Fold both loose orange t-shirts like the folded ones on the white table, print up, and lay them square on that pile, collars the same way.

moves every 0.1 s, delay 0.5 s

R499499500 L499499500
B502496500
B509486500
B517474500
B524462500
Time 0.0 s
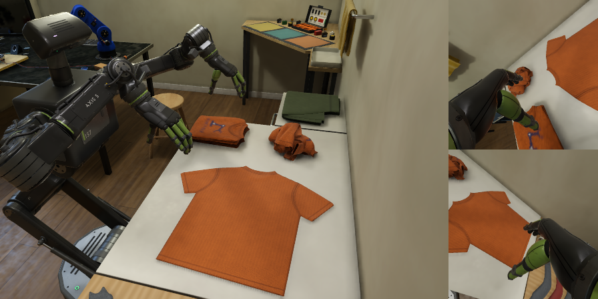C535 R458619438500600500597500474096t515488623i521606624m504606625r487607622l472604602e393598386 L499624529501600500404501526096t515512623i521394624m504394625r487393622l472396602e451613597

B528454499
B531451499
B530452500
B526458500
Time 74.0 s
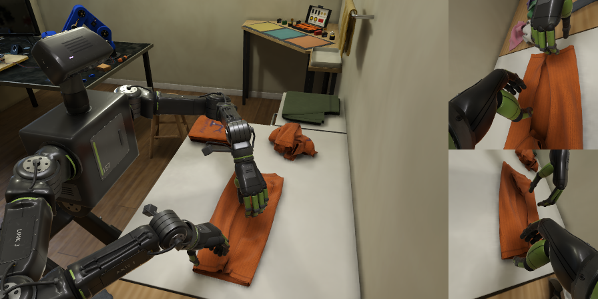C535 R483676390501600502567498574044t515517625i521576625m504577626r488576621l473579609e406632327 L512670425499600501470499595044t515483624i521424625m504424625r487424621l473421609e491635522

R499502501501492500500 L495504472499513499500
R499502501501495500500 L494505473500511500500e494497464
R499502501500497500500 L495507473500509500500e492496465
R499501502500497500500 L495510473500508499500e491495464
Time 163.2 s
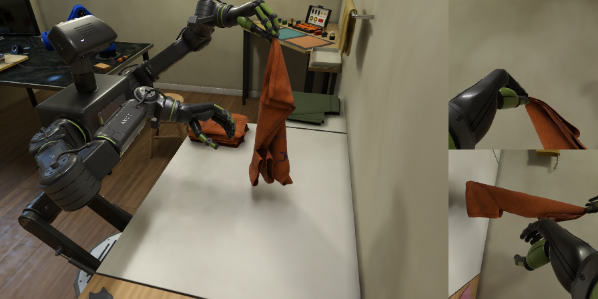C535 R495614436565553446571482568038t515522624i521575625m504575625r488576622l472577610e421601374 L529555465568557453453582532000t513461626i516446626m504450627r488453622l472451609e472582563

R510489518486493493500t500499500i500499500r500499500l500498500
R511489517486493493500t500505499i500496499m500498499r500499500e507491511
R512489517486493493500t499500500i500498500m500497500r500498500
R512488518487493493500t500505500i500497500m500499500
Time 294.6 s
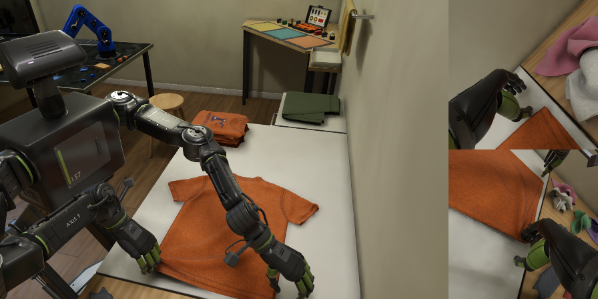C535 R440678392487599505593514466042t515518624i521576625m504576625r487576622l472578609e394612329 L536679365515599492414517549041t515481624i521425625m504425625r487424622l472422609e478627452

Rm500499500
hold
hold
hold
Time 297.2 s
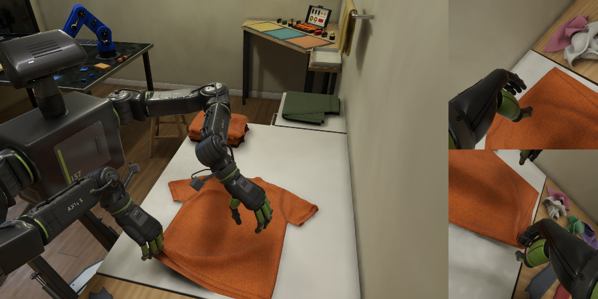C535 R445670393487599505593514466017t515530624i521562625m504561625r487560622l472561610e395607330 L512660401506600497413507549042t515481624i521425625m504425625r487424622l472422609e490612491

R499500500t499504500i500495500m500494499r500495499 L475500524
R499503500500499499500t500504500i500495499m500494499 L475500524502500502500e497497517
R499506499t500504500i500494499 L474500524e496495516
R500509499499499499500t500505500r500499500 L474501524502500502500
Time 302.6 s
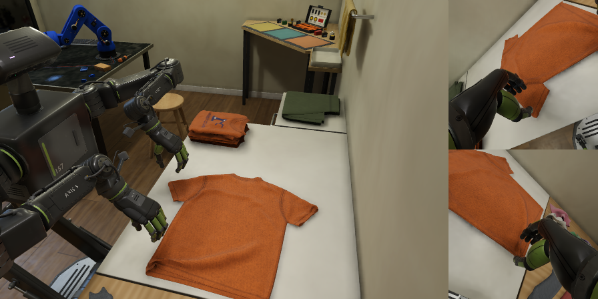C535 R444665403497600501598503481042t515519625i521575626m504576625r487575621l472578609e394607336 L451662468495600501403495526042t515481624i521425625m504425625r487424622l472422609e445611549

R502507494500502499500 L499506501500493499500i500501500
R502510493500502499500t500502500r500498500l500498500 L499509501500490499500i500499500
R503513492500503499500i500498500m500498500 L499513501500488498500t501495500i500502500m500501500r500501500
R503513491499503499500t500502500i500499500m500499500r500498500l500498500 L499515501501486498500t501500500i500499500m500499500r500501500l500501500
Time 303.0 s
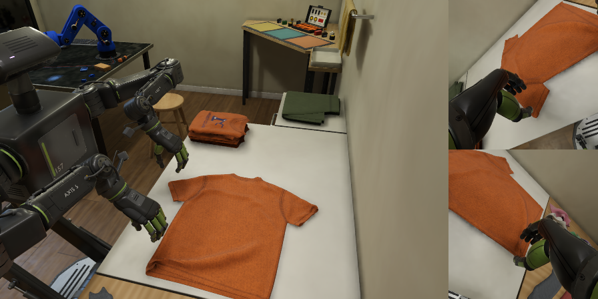C535 R444665403497600501598504481042t515519625i521575626m504576625r487575621l472578609e394607336 L452662468495600501403495526042t515481624i521425625m504425625r487424622l472422609e445611549

R503514492499503499500t500507499i500497500m500498500 L499516501501486498500t501494500i500503500m500502500r500501500
R502515493500504499500t500501500i500499500m500499500r500498500l500498500 L499517501500486498500t500501500r500501500l500502500
R501516496500504499500t500506498i500496499m500497499 L499518501500486498500t500495500m500501500r500501500e509509484
R500515498500503498500t500499500i500499500m500498500 L499518501500486498500t499502500i500499500r500501500e508505481
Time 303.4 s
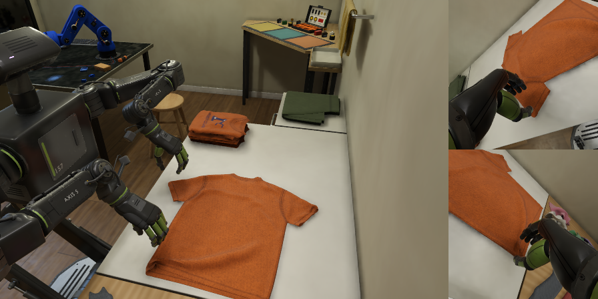C535 R445668401498600501598503479040t515520625i521575626m504575625r487574621l472577609e393609335 L452665468496600501401496516041t515481624i521425625m504425625r487425622l472423609e447612547

R500516499 L499519501500488499500i500500501m500501500e506500481
R499516500e503508501 L499520501501492499500e505499486
R499513500 L499517500500496499500i500501500e503503489
R499512501 L500516500e502507496
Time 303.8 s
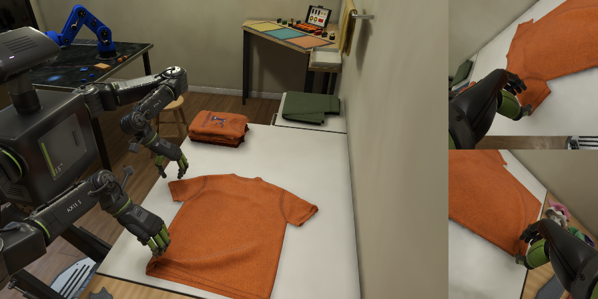C535 R447675397499600500597501474033t515524624i521572626m504573625r487572621l472575609e393614334 L452672469498600500400498495035t516477624i521427625m504426625r487426622l472424609e451616540

R498511501 L499514501
R499506501 L499509501500500500500
hold
L499500500
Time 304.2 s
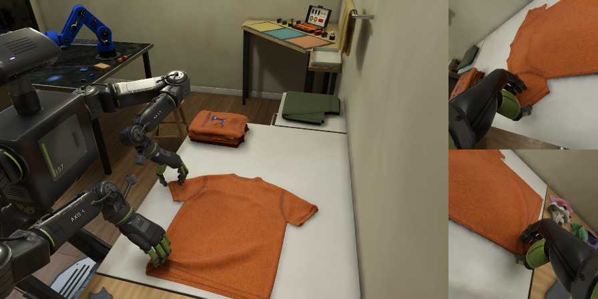C535 R447682396500600500596500471033t515523624i521571625m504571625r487571621l472574609e394618334 L452682469500600500402500478036t515478624i521427626m504427625r487427622l472425609e454618532

hold
hold
R500500500i500499500
Rr500495500l500495500 Lr500504500l500504500
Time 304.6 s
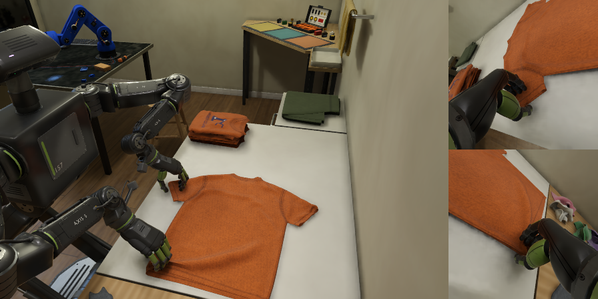C535 R447687397500600500596500471033t515523624i521571625m504571625r487571621l472574609e395619335 L452687469500600500403500477036t515479624i521428625m504428625r487427622l472425609e455620531

R500500500t500506499i500496499m500498499r500494500l500493500 L500500501t501495499i500503499m500501500r500506500l500506500
R501500500t500504500i500495500m500495500r500497500l500496500 L501500501t500496500i500504500m500504500r500504500l500503500
R501500500t500506499i500497500m500498500r500497500l500497500 L502500501i500504500r500502500l500502500
R501499500t500502500i500497500m500497500l500498500 L502500501t500498501i500503501m500504501r500503500l500503500
R501499500i500499500m500499500r500496500l500496500 L502500501t500497500i500504500m500504500
R502500499t501509498i500494499m500497499 Lt500496500i500504500m500504500r500505500l500505500
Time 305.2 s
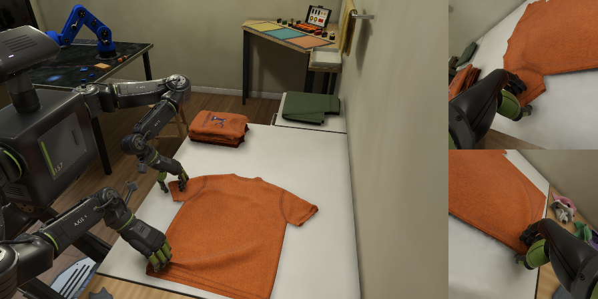C535 R447687396500600500596500471032t515523624i521570625m504570625r487569621l472571609e395620335 L452687469500600500403500477036t515478624i521428625m504428625r487429622l472427609e455621531

R502500499t502518495i500490498m500495499r500497500l501497500 L501500501t500496500i500505500m500505500r500503500
R502499499t502520494i500489497m500494499 L502500501t500496500r500505500l500506500
R501499500t501514495i499492497m500495499r500497500l500498500 L502500501t500496500i500505500m500505500r500505500l500506500
R501499500t500509497i499493498m500495499r500496500l500497500 L501500501t500496500i500505500m500505500r500505500l500506500
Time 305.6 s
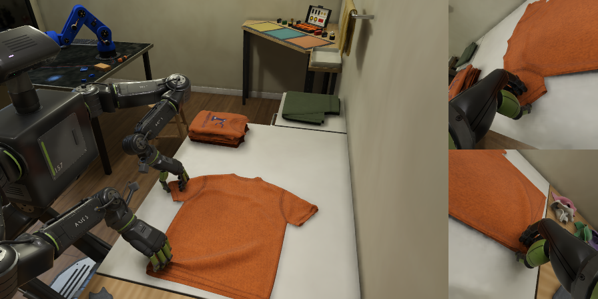C535 R448687396500600500596500471023t515529624i521566625m504567625r487565621l472567609e395620335 L453687469500600500403500477027t515474624i521433625m504432625r487433622l472431610e454620532

Rl500496500 L501500501t500496500i500505500m500505500r500505500l501506500
Ri500492498 Lt500496500i500505500m500505500r500505500l501506500
Rt501510496i500491497m500497499r500497500l500497500 Lt500496500i500506500m500505500r500505500l500506500
Lt500496500i500506500m500505500r500506500l500506500
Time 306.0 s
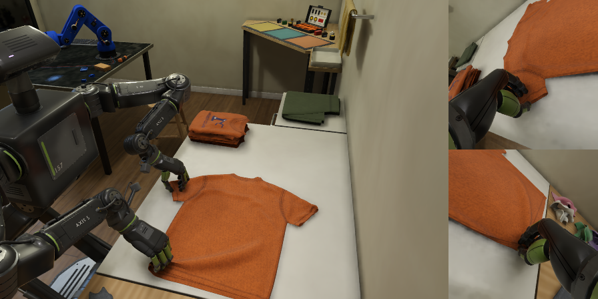C535 R449687396500600500596500471001t517544620i521558624m504561624r487561621l473563609e395620335 L454687469500600500403500477017t515469624i521438625m504438625r487438622l472437610e454620532

Ri500490497 Lt500495500i500506500m500505500r500506500l500505499
Rt501511496m500497500l500499500 L499500500t499495500i500507499m500505500r500506500
R500497500r500499500 L499497500t500495500i500507498m500505500
R500494500t501512495i499489496m500496499l500498500 L500493500t500493499m500505499
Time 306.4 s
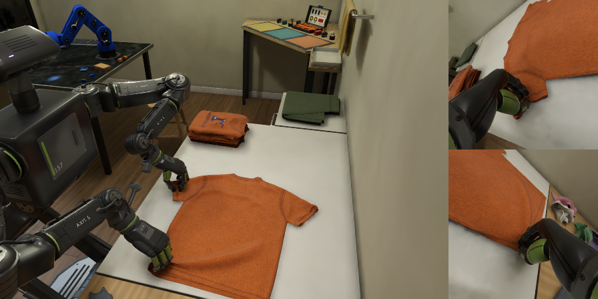C535 R450687396500600500596500471000t516544621i521558624m504558623r487557621l472559609e395620335 L455687469500600500403500477005t515464624i521444626m504444625r487446622l472446610e454620533

R500492500t501512495r500498500 L501489500t500492498m500502499
R500491500m501496499 L501487500t501483494i499510496m500504497
R500493500i499488496 L500491500t502476490i498515494m501506496
Rt501513495l500499500 L499496500t502474488i498517493m501507496
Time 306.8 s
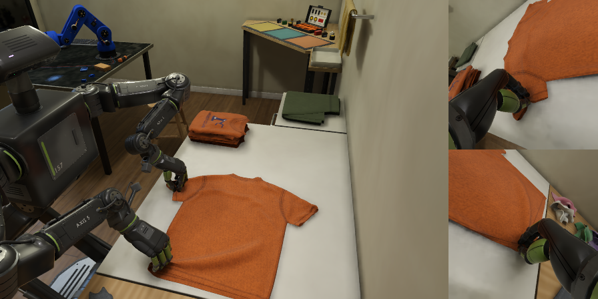C535 R450687396500600500596500471000t517544621i521558625m504557624r487555621l472557609e395620335 L455687469500600500403500477000t515462625i521448626m504449626r487452622l472451609e454620533

Rm500496498r500499500
hold
Rt501514494i500487495m500495498r500499500l500499500 Lt505474489
hold
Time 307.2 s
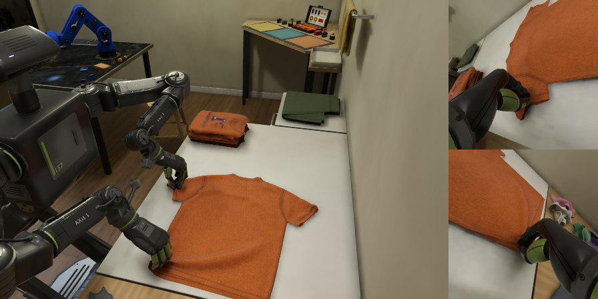C535 R450684396500600500596500471000t516544621i521558625m504556624r487553621l472556609e394618335 L455683469500600500403500477000t515461625i522448626m504451625r487453622l472451609e454618534

hold
Rr500499500
hold
R500498501 L501496500
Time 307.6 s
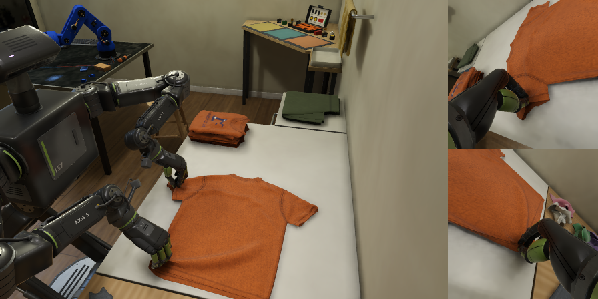C535 R450684396500600500596500471000t516545622i521558625m504556624r487553621l472555609e394618335 L455683469500600500403500477000t513461625i517449626m504450625r487453622l472451609e454618534

R501497500 L502492499500501500500
R501495500 L504487499500502500500
R501494500 L506485498500503500500
R502494499 L510484497500505500500
R503494499 L512484497500506500500e495487506
R504495499 L514484496500506500500
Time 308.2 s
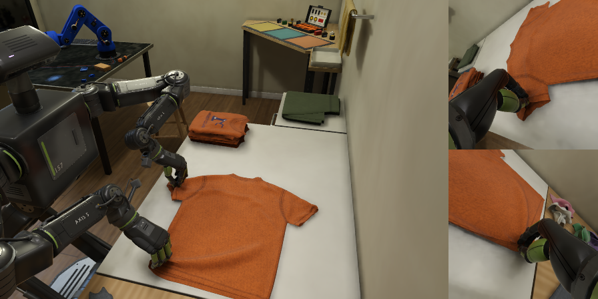C535 R450683396500600500596500471000t517545622i522558625m504556624r487551621l472554609e394618335 L456682469500600500403500477000t513461625i517449626m504450625r487453622l472451609e454617534

R504495499 L515485495500507500500
R505494499499501500500 L518486494499508500500
R506495498 L519489494499508500500
R506495498 L521490494500509499500
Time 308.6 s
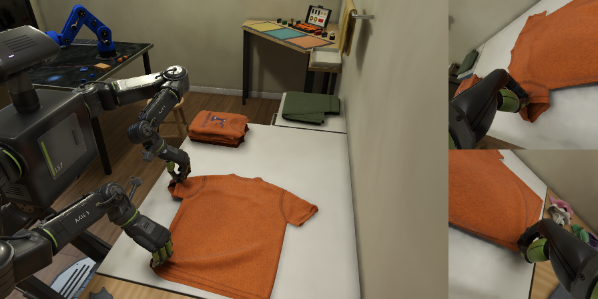C535 R452681395500600500596500471000t517545622i522558625m504556624r487551621l472554609e394617335 L459676468500600500401500483000t513461625i517448626m504450625r487453622l472451609e453614536

R505496498e501495501 L521492494500510499500
R506497498 L522494494499510500500
R507497498 L522496493499510500500
R506498498 L522498493500510500500
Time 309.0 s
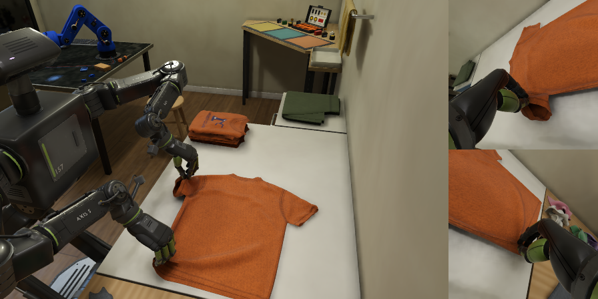C535 R454680395500600500596500471000t517545622i522558625m504556624r487551621l472554609e395617335 L466670465500600500400500494000t513461625i517448626m504450625r487453622l472451609e451610539

R506498498 L523500493500510499500e500499500
R506499498 L522502493499510499500
R506499498 L521503493499509500500
R506500498500501500500 L520505494500509500500
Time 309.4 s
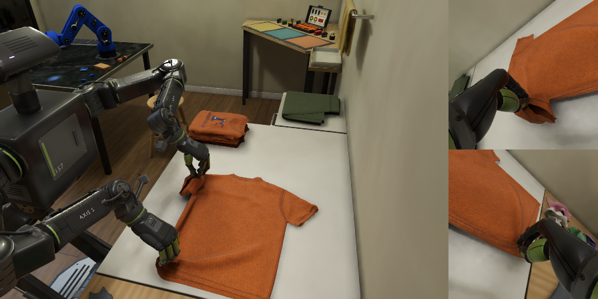C535 R457678394500600500596500470000t517545622i522558625m504555624r487551621l472554609e395615335 L476668463500600500400500508000t513461625i517448626m504450625r487453622l472451609e450609541

R505501499 L520508494500509499500
R505501499 L518510494499508499500
R505501498 L517511495499507500500
R503502499 L514512495500507500500
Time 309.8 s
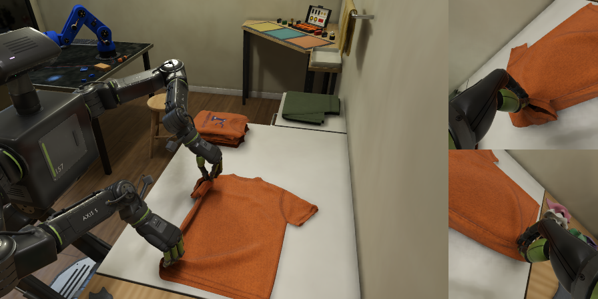C535 R460678393500600500596500470000t517545622i522558625m504555624r487551621l472554609e396615336 L487668459500600500403500525000t513461625i517449626m504450625r487453622l472451609e450610541

R503503499 L513513496500506499500
R502504499 L510514497499505499500
R502503499 L508514498499504500500e503506494
R501502500 L505512498
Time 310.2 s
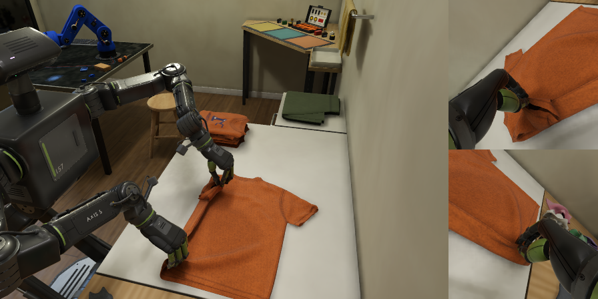C535 R463679392500600500595500470000t517545622i522558625m504555624r487551621l472554609e397616336 L495672457500600500406500535000t513461625i517449626m504450625r487453622l472451609e451612539

R500501500 L503508499500501499500
R499501500 L501505500500501499500
L500501500
hold
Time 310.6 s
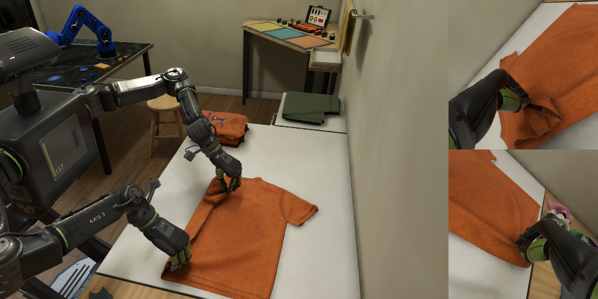C535 R464681391500600500595500470000t517545622i522558625m504555624r487551621l472554609e397616337 L500679455500600500410500543000t513461625i517449626m504450625r487453622l472451609e452616537

hold
hold
hold
R501498499 L500498500
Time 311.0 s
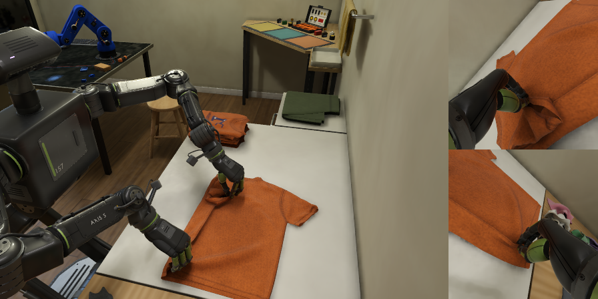C535 R464682391500600500595500470000t517545622i522558625m504555624r487551621l472554609e398617337 L502682454500600500411500545000t513461625i517449626m504450625r487453622l472451609e453617536

R503497499 L502496500
R505496498 L505495499500501500500
R507496497 L506495499
R508497497 L508496498500501500500
R509498497 L508497498
R510499496 L509499499500501500500
R510501496e503498502 L508501499
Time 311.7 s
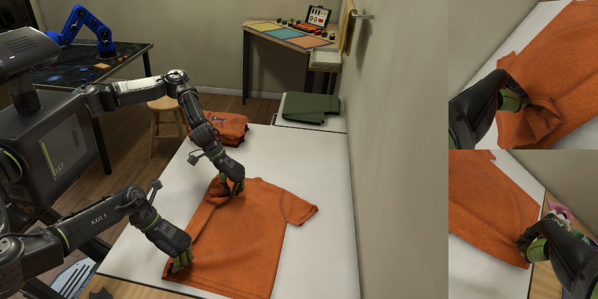C535 R466681391500600500595500470000t517545622i522558625m504555624r487551621l472554609e398617337 L503681454500600500411500545000t513461625i517449626m504450625r487453622l472451609e453617536

R508502497 L507502498500501500500
R507502497 L506503498
R505502498 L504503499500501499500
R503501499 L503502499
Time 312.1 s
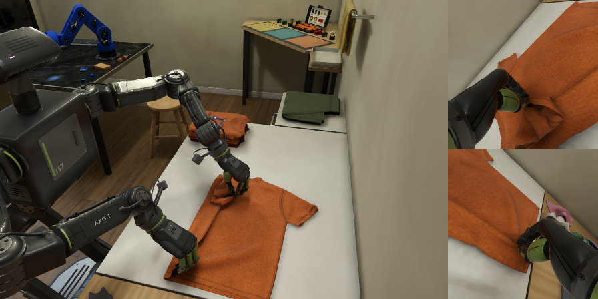C535 R469680389500600500595500470000t517545622i522558625m504555624r487551621l472554609e399617338 L506680453500600500411500546000t513461625i517449626m504450625r487453622l472451609e453617534

R501500500
hold
hold
hold
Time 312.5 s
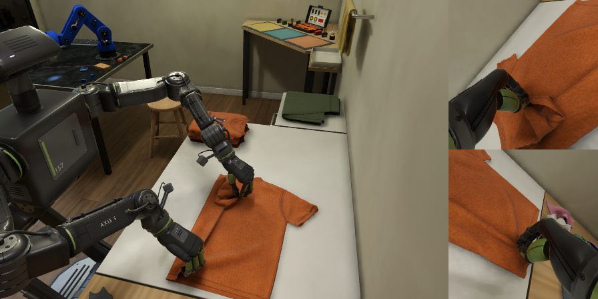C535 R473682388500600500595500470000t517545622i522558625m504555624r487551621l472554609e400616339 L510682453500600500412500548000t513461625i517449626m504450625r487453622l472451609e454618532

hold
R499500500t501512495i498488496r500501500 L500500501t504477491i503515494m500505497r500499500l500499501
R500500500t500502499i498495498m500501500r500505501l500505500 L500501500t503486495i503508497m500501499r500495500l500496501
R501500499t499490502i499502500m500506501r500509500l500508500 L501501500t501502499i502494500m500491500r500487500l499488501
R502499499t499486503i500505500m500507501r500509500l499509500 L501500499t499503500i498494500m500493500r500492500l499493500
R502499499t499482502i500509500m500510500r500509500l500509500 L502499499t500513500i499484500m501485500r500491500l500490500
R503499500t499490501i500506500m500505500r500506500 L503499499t500508500i500493499m500494500l501495499
